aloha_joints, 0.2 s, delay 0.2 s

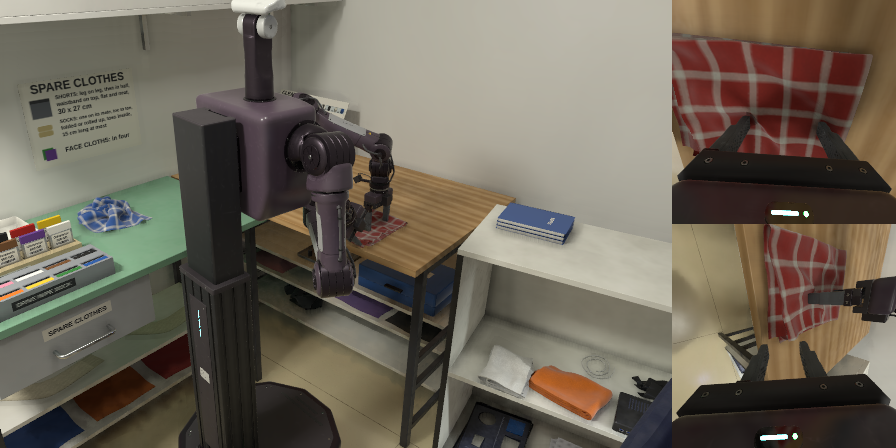R joints -6 12 -56 116 62 -57 -106, 418 -25 852, 66 9 -74, 74 10 67, 44. L joints 86 2 -120 50 -64 15 61, 581 56 817, -1 0 -100, 99 13 -1, 96. Torso joints 750. Base. Camera -761 -1112 1661, 63 64 -43, 72 -69 2
[1.493, 0.033, -2.090, 0.876, -1.111, 0.268, 1.057, 0.88, -0.105, 0.213, -0.977, 2.030, 1.082, -0.990, -1.849, 0.40, 0.750, 0.000, 0.000, 0.000]

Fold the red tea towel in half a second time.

[1.486, -0.011, -2.109, 0.783, -1.147, 0.351, 1.012, 0.88, -0.051, 0.151, -0.935, 1.940, 1.012, -1.035, -1.816, 0.40, 0.750, 0.000, 0.000, 0.000]
